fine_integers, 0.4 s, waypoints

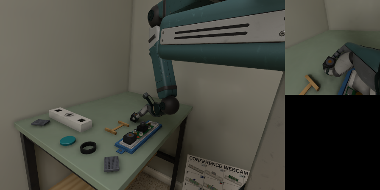R 474 13 828, 56 50 -66, 67 -75 0, 23, tips 15 21 124, 15 72 125, 7 44 63. Base. Camera -107 387 1133, 79 -55 -26, -55 -83 8
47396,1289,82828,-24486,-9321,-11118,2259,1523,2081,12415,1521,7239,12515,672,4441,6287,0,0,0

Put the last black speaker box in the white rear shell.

47416,1305,82792,-24499,-9305,-11117,2923,1523,1681,12415,1521,7639,12515,672,4441,6387,-1,0,2
